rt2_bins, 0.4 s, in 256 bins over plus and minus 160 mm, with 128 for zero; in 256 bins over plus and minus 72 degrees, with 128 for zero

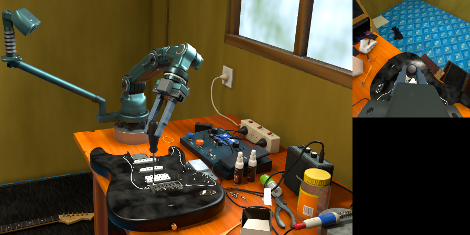R 458 -98 928, 34 -52 -78, -84 -55 0, 23. Camera 1474 -485 1359, -86 38 -34, 40 92 3

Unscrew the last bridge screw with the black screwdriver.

0 126 130 123 128 128 148 255
